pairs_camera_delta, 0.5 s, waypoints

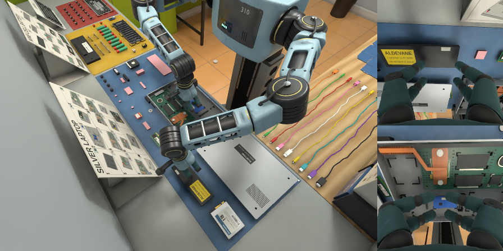R -3 -87 868, 8 50 86, -60 -67 45, 15, tips 19 -15 109, 19 16 109, -19 15 109, -19 -15 109. L -9 141 730, 16 44 88, -62 -65 44, 54, tips 18 35 131, 19 -35 131, -19 -35 131, -19 35 131. Base. Camera 750, -2 -55 -84

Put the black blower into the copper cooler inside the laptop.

R: position x=+0 y=+0 z=+0 rotation rx=-0.2 ry=-0.5 rz=-0.2 grip=+97 thumb thumb_x=+0 thumb_y=-49 thumb_z=+22 index index_x=+0 index_y=+50 index_z=+22 middle middle_x=+0 middle_y=+51 middle_z=+22 ring ring_x=+0 ring_y=-51 ring_z=+22 | L: position x=+0 y=-1 z=+0 rotation rx=-0.4 ry=-0.5 rz=+0.4 grip=+1 thumb thumb_x=+0 thumb_y=+0 thumb_z=+0 index index_x=+0 index_y=+0 index_z=+0 middle middle_x=+0 middle_y=+0 middle_z=+0 | base forward=+0 left=+1 turn_left=+0.0
